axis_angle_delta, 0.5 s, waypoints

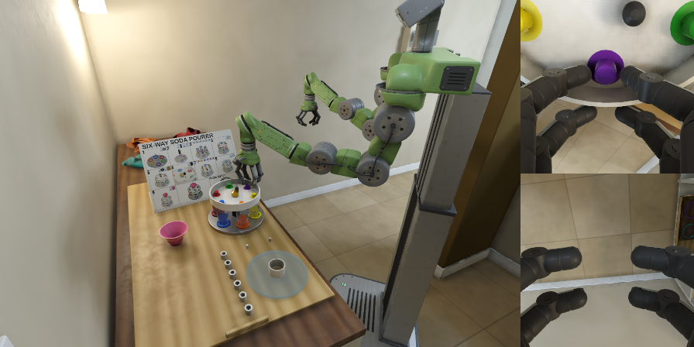R 495 -480 193, 0 0 -100, 75 66 0, 34, tips 19 -25 130, 18 25 130, -18 24 130, -18 -25 130. L 579 177 139, 0 0 -100, 97 -25 0, 22, tips 19 17 145, 18 -21 146, -18 -16 146, -18 15 146. Base. Camera 139 1122 719, 34 -82 -46, -93 -38 -1

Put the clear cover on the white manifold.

right position: 0.0 0.0 0.0; rotation: -0.67 -0.74 0.00 0.1; gripper: 3.4; thumb: 0.0 -0.1 0.0; index: 0.0 0.1 0.0; middle: 0.0 0.0 0.0; ring: 0.0 0.0 0.0
left position: -0.3 4.2 5.6; rotation: 0.04 -0.02 1.00 5.2; gripper: 4.1; thumb: 0.0 1.3 0.1; index: 0.0 -1.0 0.0; middle: 0.0 -1.4 0.0; ring: 0.0 1.5 0.0
base: 0.0 0.0 0.0
